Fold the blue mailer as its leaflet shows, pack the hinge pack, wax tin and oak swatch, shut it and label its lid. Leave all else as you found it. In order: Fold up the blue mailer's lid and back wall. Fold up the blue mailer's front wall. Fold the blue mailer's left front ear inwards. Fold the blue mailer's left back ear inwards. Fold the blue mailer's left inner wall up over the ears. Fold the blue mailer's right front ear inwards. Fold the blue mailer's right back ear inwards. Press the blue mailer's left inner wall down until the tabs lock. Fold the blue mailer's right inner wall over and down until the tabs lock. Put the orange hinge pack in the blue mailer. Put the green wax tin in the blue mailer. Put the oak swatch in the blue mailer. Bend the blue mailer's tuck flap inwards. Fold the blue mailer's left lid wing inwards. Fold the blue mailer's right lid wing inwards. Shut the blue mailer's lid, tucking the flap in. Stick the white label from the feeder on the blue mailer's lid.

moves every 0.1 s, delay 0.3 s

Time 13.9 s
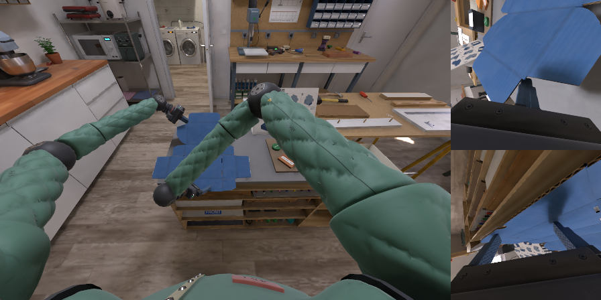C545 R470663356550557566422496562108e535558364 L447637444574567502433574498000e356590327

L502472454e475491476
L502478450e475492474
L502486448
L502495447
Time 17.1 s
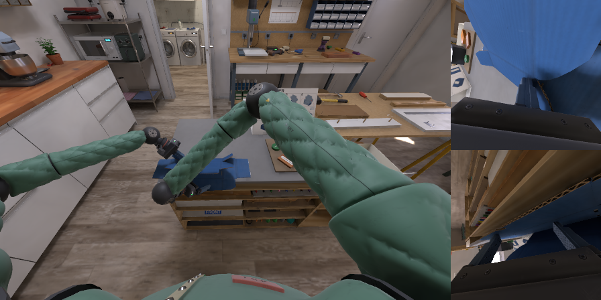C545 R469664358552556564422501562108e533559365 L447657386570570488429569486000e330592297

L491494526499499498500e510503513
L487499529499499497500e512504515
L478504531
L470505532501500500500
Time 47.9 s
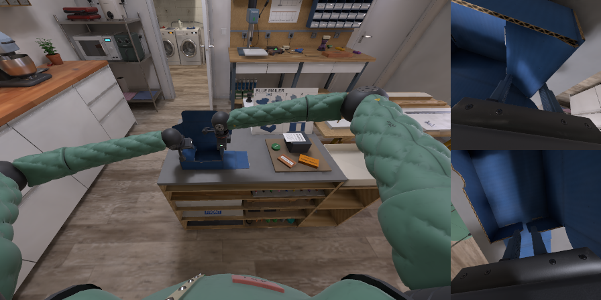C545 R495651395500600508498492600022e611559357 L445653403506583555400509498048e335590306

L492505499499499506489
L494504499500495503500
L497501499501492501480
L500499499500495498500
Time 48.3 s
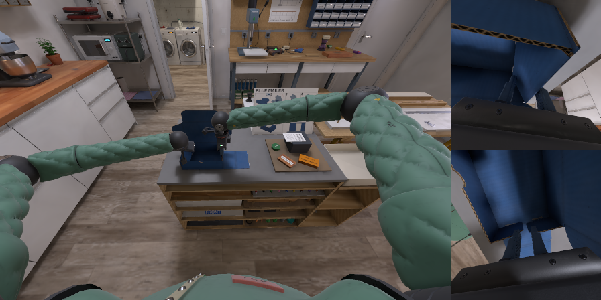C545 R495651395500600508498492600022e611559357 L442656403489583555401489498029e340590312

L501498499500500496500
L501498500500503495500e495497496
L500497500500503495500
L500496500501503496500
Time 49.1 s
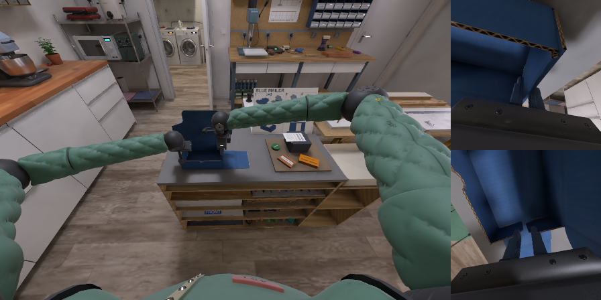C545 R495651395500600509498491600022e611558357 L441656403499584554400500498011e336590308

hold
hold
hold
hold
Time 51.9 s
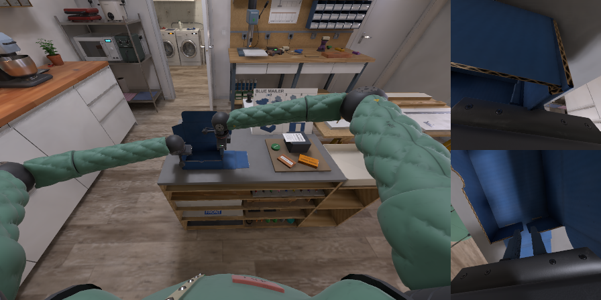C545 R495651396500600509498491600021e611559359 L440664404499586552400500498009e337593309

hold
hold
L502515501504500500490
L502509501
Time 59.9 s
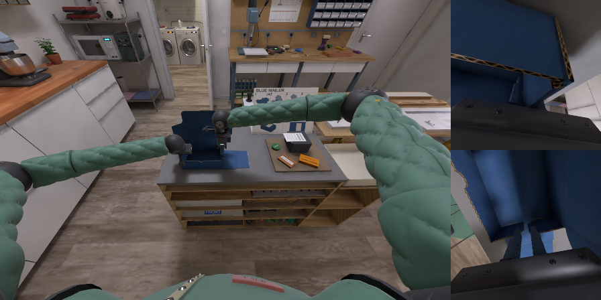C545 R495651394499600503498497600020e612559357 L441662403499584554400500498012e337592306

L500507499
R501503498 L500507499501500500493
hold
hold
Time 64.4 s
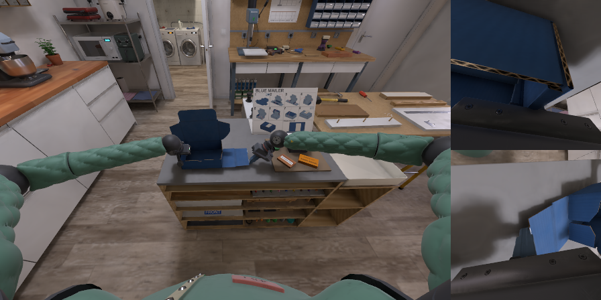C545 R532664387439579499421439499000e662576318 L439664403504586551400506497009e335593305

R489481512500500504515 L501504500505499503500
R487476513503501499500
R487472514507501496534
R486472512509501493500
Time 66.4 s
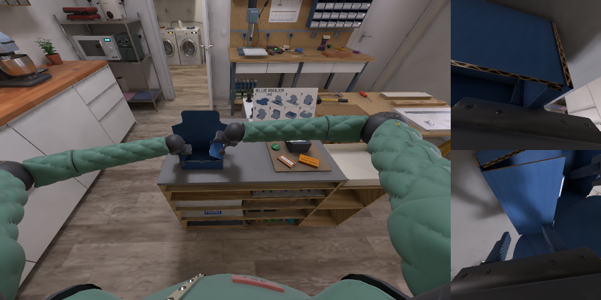C545 R492644405470578554406465499066e630575346 L440664403499586551400500498009e337592307

R504513499500499482489
R507512499499500483500
R508510499499500483491 L502504501
R511508500500500486500
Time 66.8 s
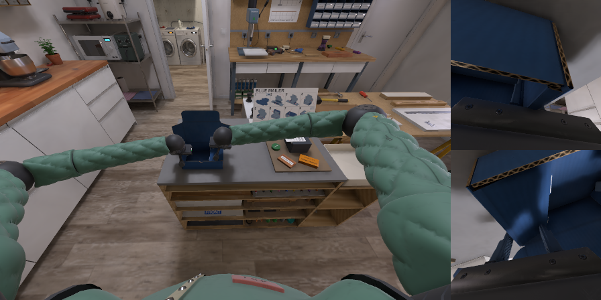C545 R491652405490583555401489499049e617572353 L440664403499586551400500498009e337592308

R510507500500500491490
R509505499500503496489
R506502499500507499490
R505502499500507501479
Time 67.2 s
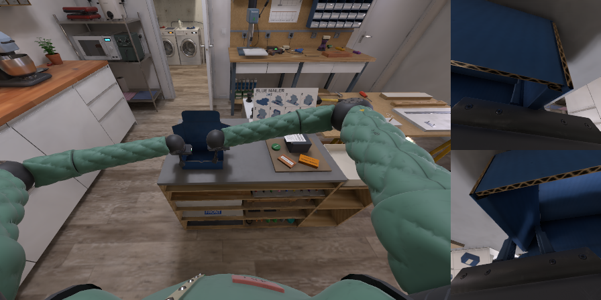C545 R494656405509583555401511499031e608568358 L441664403499586551400500498009e338592308

R504501500500502502500
R504500500500499504500
R504500500500497505500
R504499500500497505500
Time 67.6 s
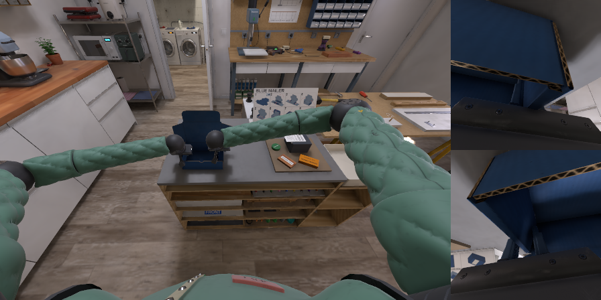C545 R495657405511583554401510505025e607569358 L441664403499586551400500499009e338592308

R503498500499498503500
R501497500499499501500
R500496500
hold
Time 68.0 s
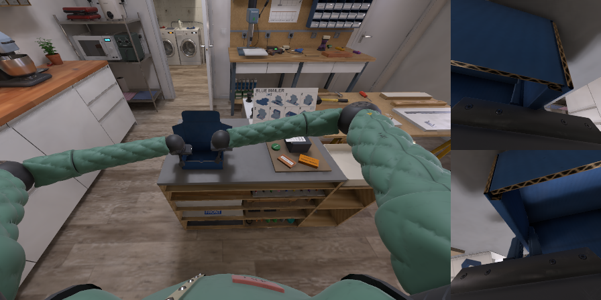C545 R496656405500583555400500500010e613570355 L441664403499586551400500499009e337592308

R501497499500500500497
hold
hold
hold
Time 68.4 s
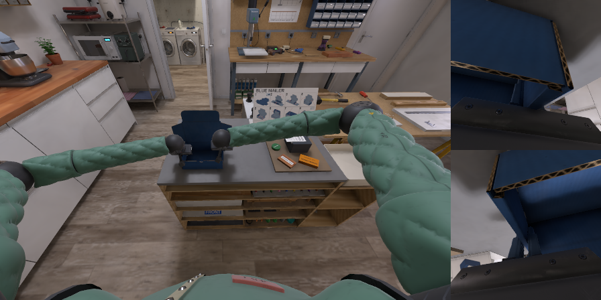C545 R496655405500584555400500499009e614570355 L441664403499586551400501498009e337592307

hold
R501501499
R501505499
R501507499
R501509499
R500512499500500500504
R501514499
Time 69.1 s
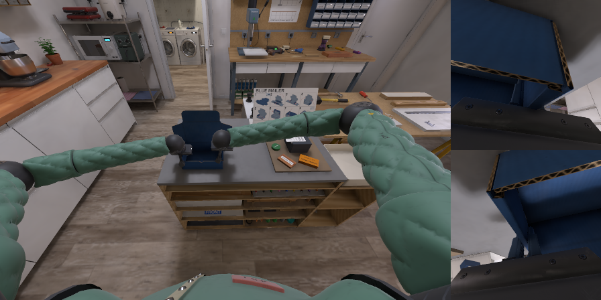C545 R496656405500584555400500499009e614571355 L441664403499586551400500498009e337592307

R501516499
R501516499
R501514500
R501514500
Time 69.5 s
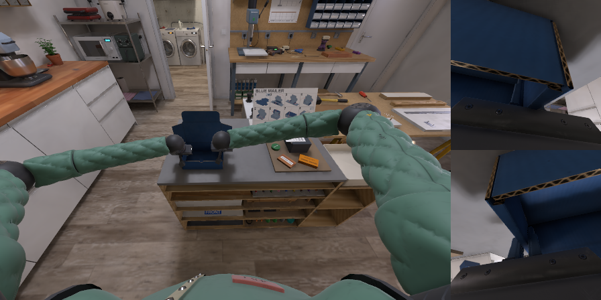C545 R496658405500584555400500499010e614572355 L441664403499586551400500498009e337592308

R501514500
R500514499
R500515499
R501517500
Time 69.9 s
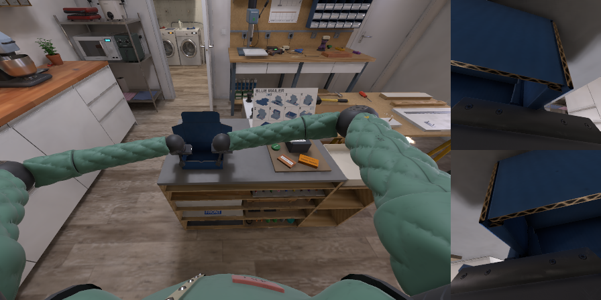C545 R496662405500584555400500499010e613574355 L441664403499586551400500498009e337592308

R501519500
R501521501
hold
hold
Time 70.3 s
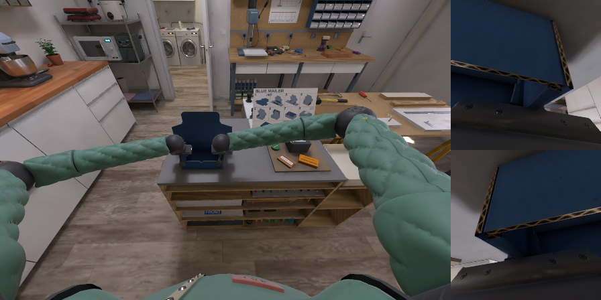C545 R496664405500585552400501499010e612575356 L440664404499586551400500498009e337593309

hold
R501504501505501501525 L501497504504501500525
R501489499 L501488505504502500500
R500473493503501501500 L501474499502502500500
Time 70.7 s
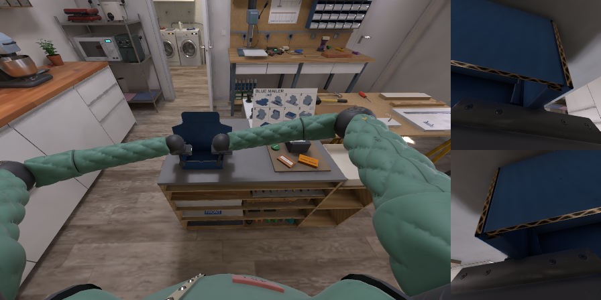C545 R495664406500586551400501499009e612575356 L440664404499586551400500498009e337593309

R501461485500500501500 L500462487499501500500
R506459481497499502500 L496458482496501498500
R510463482495498504500 L492463482494502496500e488480492
R515467485493497506500 L488466485493503494500e485480487
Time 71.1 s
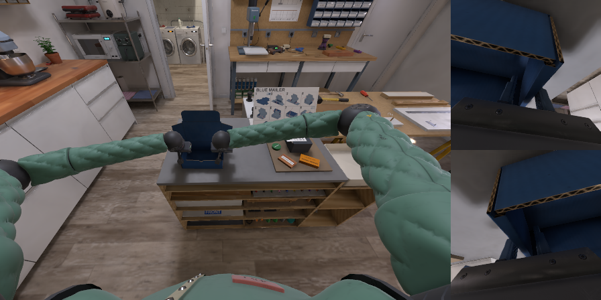C546 R496657401500586551400500501035e614572353 L441657402500586551400500501034e337590306

R519471486492498507525 L485470487492503492516e485482484
R532479485490507505500 L483477492490498487500
R546488483489517503500e531493481 L482483496488492483500
R552492484489523501500 L482485499487490481500
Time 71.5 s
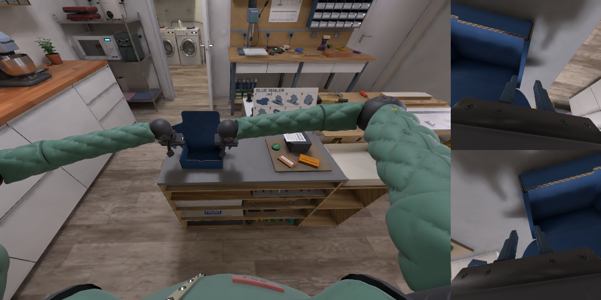C545 R501642395493590543400493498044e624564351 L436641396508590543400507504034e330581302

R554494486490524501509 L481485499486490480500
R554497489491525501500 L482486499486490480500
R556499494493527501500 L482485500487490480500
R555500497496528501500 L485484501487490481500
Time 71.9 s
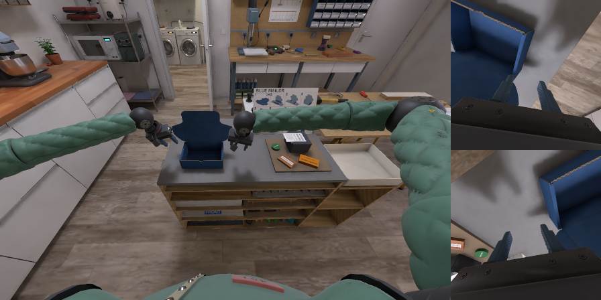C545 R519637389498595530403490524068e639560342 L428634394527592529406531490050e323576292

R555502499498529501500e526502475 L487485502486490482506
R554502500498529501500e525501475 L490486503485491483500
R556502501498529501500e523500475 L492486504484491483500
R556502500498529501500 L494486504482491483500
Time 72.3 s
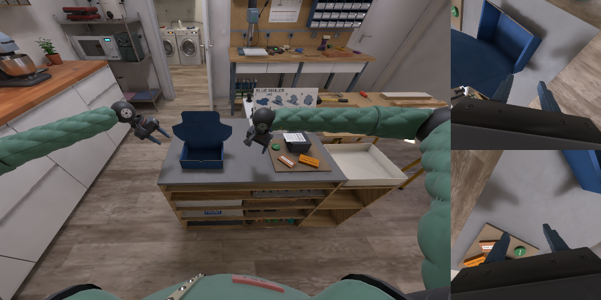C545 R543636387506598521421492561069e654561330 L420628395550585517422553467050e318575284

R555501500498529501500 L496485506482492483500
R553501499498528501500 L498486507482492483500e507508511
R554501500498528501500 L499487507481492483500
R555502499497529501500 L500486508481493484500
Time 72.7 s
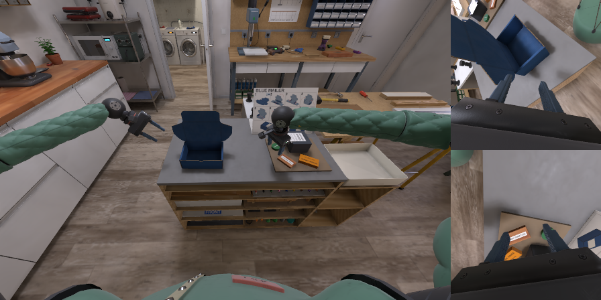C545 R566637387512598514455493589069e666560317 L417622397569572505442559444056e318577283

R552502499498528501500 L502487509482493485500
R553501500498528500500e513498479 L502486510481493485500
R553501499498528500500e511498481 L502486510481494485500
R552501499498528501500e510498482 L502487510481494485500
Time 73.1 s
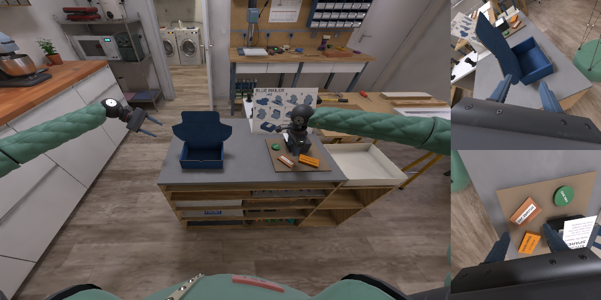C545 R590638387514599504497496600069e675560304 L416617401585553496464552422056e320580286

R549501499498527501500 L502487511481493484500e512521512
R531499500499517500500 L502485511481493484500e514529509
L501487511481493484500e516536507
L500487512480493484500e518539506
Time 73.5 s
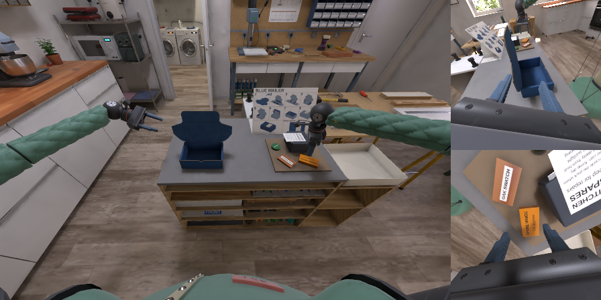C545 R612639387513599495539500592069e681559293 L416611406595530493482532407056e323584290

L499487512481494485500e518537505
R499498499 L500492506489496491500e513524505
Le508511505
L501497499500500499500
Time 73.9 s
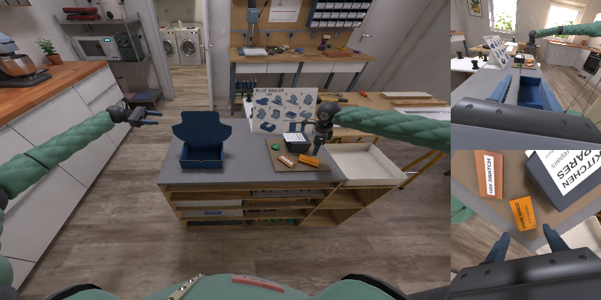C545 R617640387512599493548500588069e683559289 L417606412600506497497506400056e327597291

L500498499
hold
hold
hold
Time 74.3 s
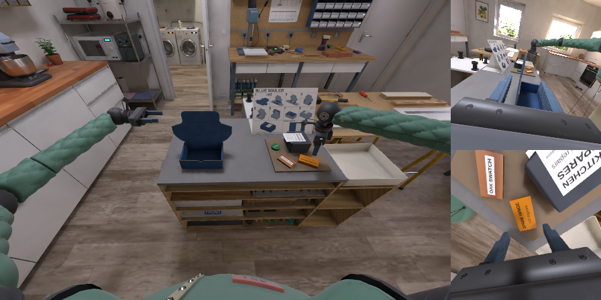C545 R617640387512599493547500588069e683559289 L417604413600500499499500400056e330602290

hold
R499498499 L499498498
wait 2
L500499499
hold
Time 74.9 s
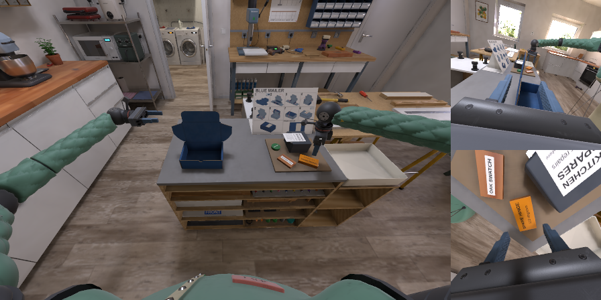C545 R617640387512599493547500588069e682559290 L417604413600500499499500400056e330603290

R500509499
R500527499
R499539498
R500541498
R500535498
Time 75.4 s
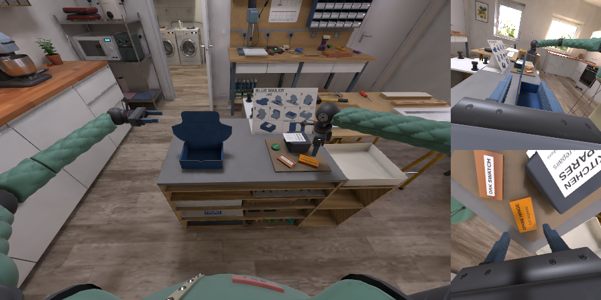C545 R617643388512599493547500588069e682559290 L417605413600500499499500400056e330603290

R500528498
R500517499
R500506499
R499500499500499500500
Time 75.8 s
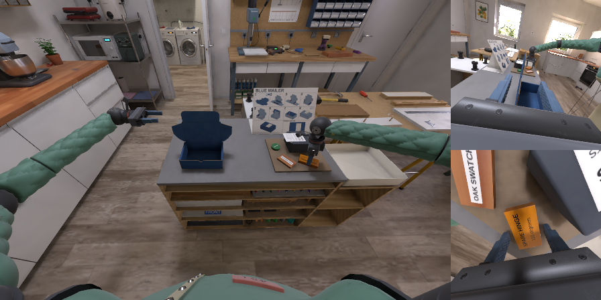C545 R617660387512599493547500588069e681565292 L417605413600500499499500400056e330603290

hold
R500498499500500500494
hold
hold
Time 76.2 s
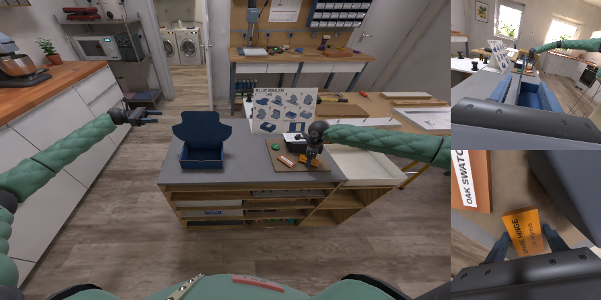C545 R617663387512599493547500588069e680567293 L416605413600500499499500400056e330602290

R500498500501500500494
hold
R500499499500500500494
hold
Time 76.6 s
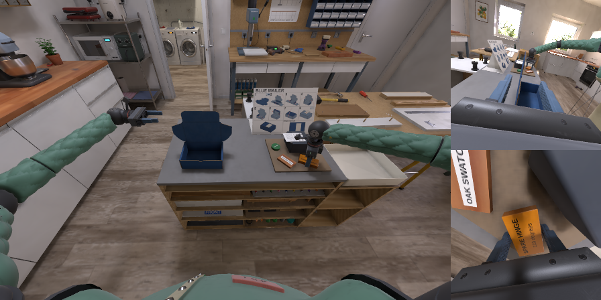C545 R617663387512599493547500588057e680567293 L416605413600500499499500400056e330603290

hold
R500492499
R500479499500500500494
R500469499
R499466499e501489501
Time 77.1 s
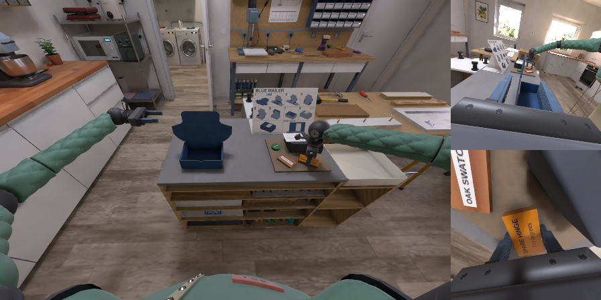C545 R617663387512599494547500588055e680567293 L417605413600500499499500400056e330603290

R499473499
R500485499
hold
hold
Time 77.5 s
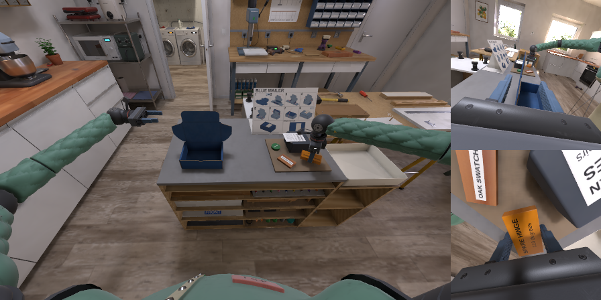C545 R617652387512599494547500588055e681563291 L416604413600500499499500400056e330602290

hold
hold
R495479499500498500500
R488463499500494500500
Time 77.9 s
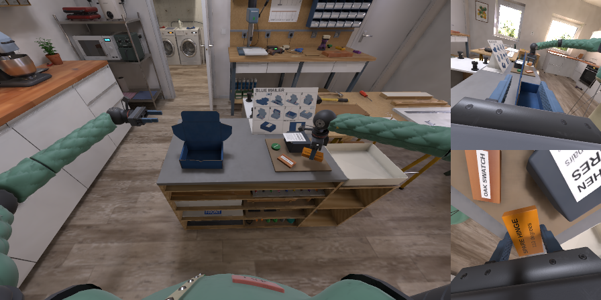C545 R617649387512599494547500588055e682561291 L417604413600500499499500400056e330602290

R472468498501487500500
R457484497501479499500
R448494498501475499500e483499532
R444497499502473500500
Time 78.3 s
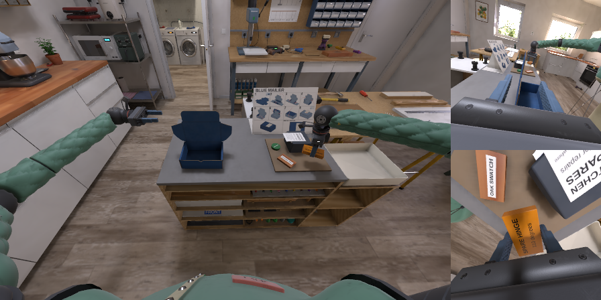C545 R614641387512599494543500590055e682560290 L416604413600500499499500400056e329602290

R444497498502473500500
R444498496501473500500
R444498496501473500500
R443498497502472500500e474502536
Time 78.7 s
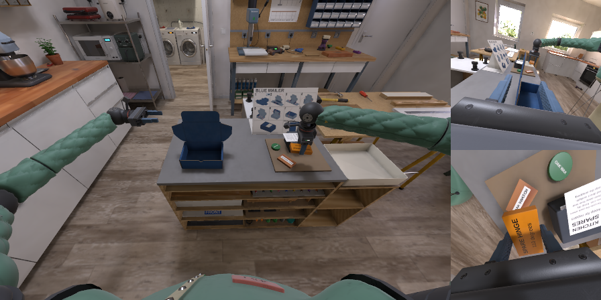C545 R594637387514599501509497600055e677559300 L417605413600500499499500400056e330603290

R443498497502472500500e471501537
R444498497502473500500e471502535
R444498497502473500500e468505535
R445497497501474500500e466502535
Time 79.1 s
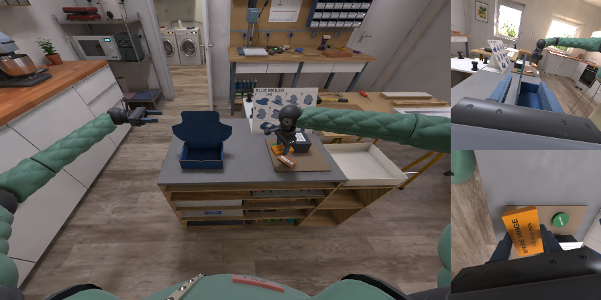C545 R569637385513599509468496595055e668560314 L417604413600500499499500400056e330602290

R444498497501473500500
R445498497502473500500
R444498497502473500500
R445498498501475500500
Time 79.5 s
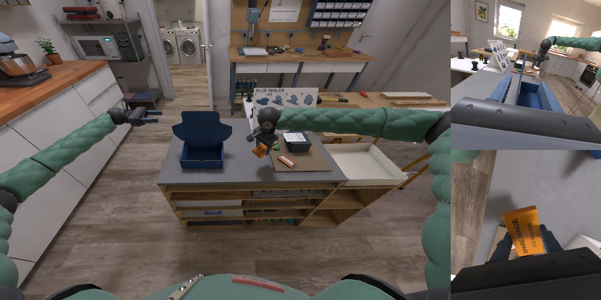C545 R545637384508598515433494574055e655561328 L417604413600500499499500400056e330602290

R445500502501479499500e455501532
R445501506500483499500e450502532
R447502510499488499500e450503529
R448503511498490499500
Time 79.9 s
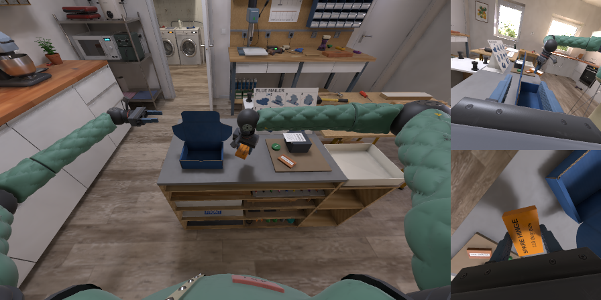C545 R521637384502598519410494542055e640562341 L417605413600500499499500400056e330602290

R447503512498491499500
R448503512499491499500
R448503512499491499500
R448503512499491499500
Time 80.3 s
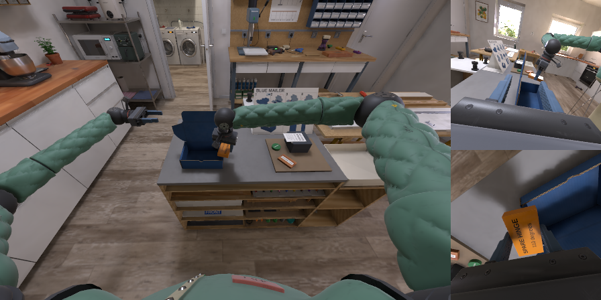C545 R497638388500598518403496522055e619562354 L417605412600500499499500400056e331602290

R447503513498491499500
R452502511499491499500
R471500506
R491498501500498500500
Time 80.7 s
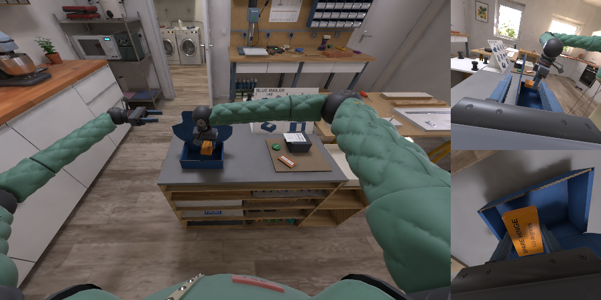C546 R473641393500599515400499509055e596564362 L417604412600500499499500400056e331602290

hold
hold
hold
R500499499
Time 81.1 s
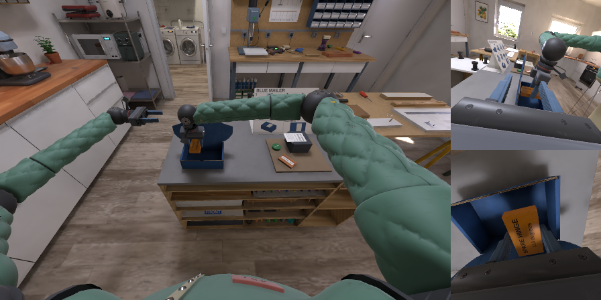C546 R460642397501599514400501500055e583564364 L418605412600500499499500400056e332602289

hold
R501499499
R502499499
hold
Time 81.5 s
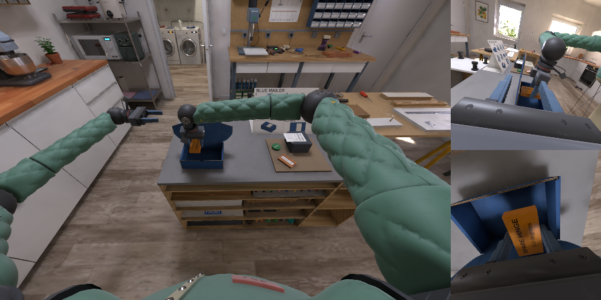C545 R460642397500599514400500500055e582565364 L418604412600500499499500400056e331602290

hold
hold
R495519502
R490539506
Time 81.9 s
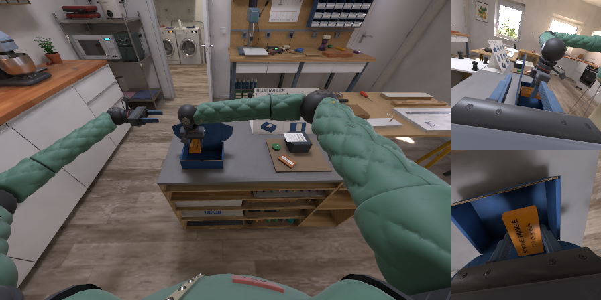C546 R460642397500599514400500500055e582565364 L418604412600500499499500400056e331602290

R492548504
R498543502
R501529499
R502513499501500501510
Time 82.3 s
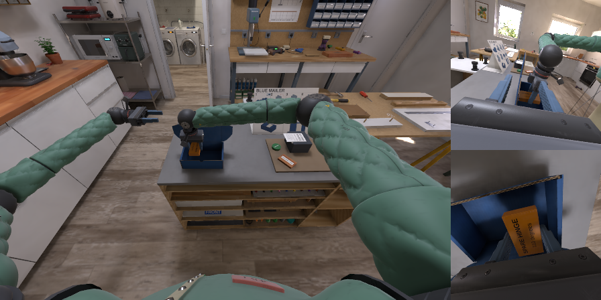C545 R458651398501599513400501500055e579570365 L418604412600500499499500400056e331602290

R501503498500500501509
R501499499500500500500
hold
R501496499
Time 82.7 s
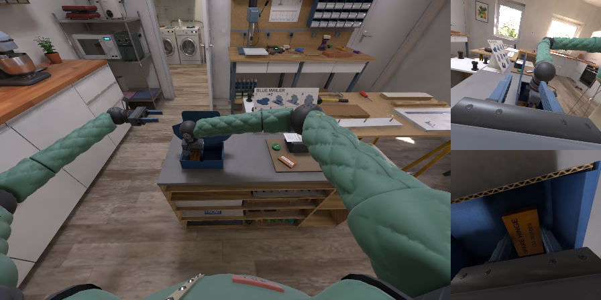C546 R457664399500599514400500500056e577577363 L418604412600500499499500400056e331602289

R501479496502500500500
R502460492503500500500
R503452486505501500500
R507455481507501500500
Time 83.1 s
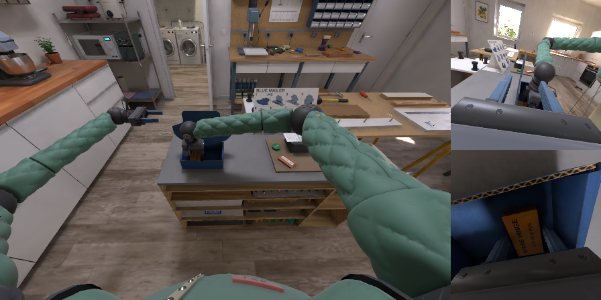C546 R457664399500599514400500500064e577577363 L418604412600500499499500400056e331602290

R520464483505502500500
R536477487502503501500
R547488490500504501500
R553492492499505501500
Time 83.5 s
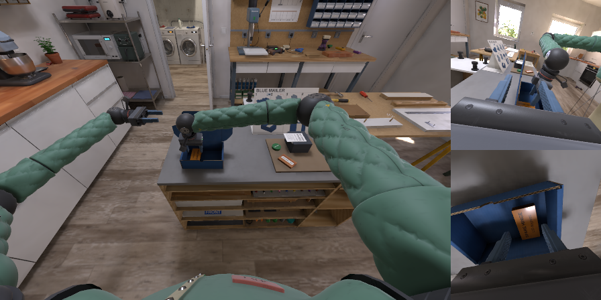C546 R458647393500598521400500501064e581566364 L418604412600500499499500400056e331602289

R555494492499505501500
R554494491499505501500
R554494491499504501500
R554494492499505501503
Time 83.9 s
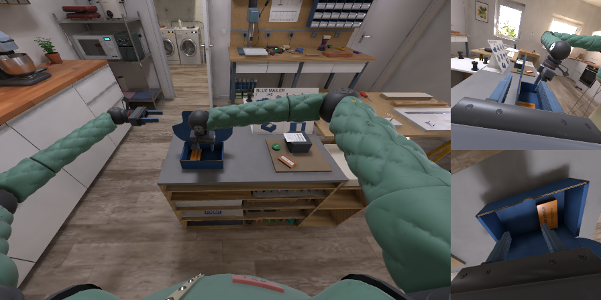C545 R477640389500597523400499507064e600562361 L418604412600500499499500400056e331602290

R554496496499507500500e542497479
R553497502499509500500e538496479
R553498509499512500500e535497479
R553499515499515500500
